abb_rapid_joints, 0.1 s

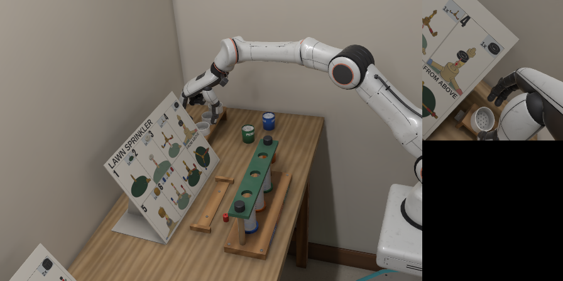R joints 16 45 56 7 55 -53, 851 -146 118, 0 0 -100, 98 20 0, 68, tips 21 22 177, 34 111 178, 9 111 178, -14 57 94, -31 55 85. Torso joints 431. Base. Camera 147 1163 1046, 38 -73 -57, -91 -40 -9
MoveAbsJ [16.1,45.5,55.6,7.3,55.0,-52.6], vmax, fine, tool0;
g_MoveTo 68.2;
Set_thumb [21.3,21.6,176.7];
Set_index [33.7,111.0,178.1];
Set_middle [9.2,111.2,177.6];
Set_ring [-14.1,57.2,93.9];
Set_little [-30.6,55.3,84.7];
Set_torso [430.7];
Set_base [0.0,0.0,0.0];

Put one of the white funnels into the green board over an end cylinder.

MoveAbsJ [16.1,45.9,57.5,9.0,52.4,-53.0], vmax, fine, tool0;
Set_thumb [21.4,21.6,176.7];
Set_index [33.7,110.7,178.2];
Set_middle [9.1,110.7,177.7];
Set_ring [-14.9,57.3,93.9];
Set_little [-30.2,55.3,85.0];
Set_base [0.1,0.1,0.0];
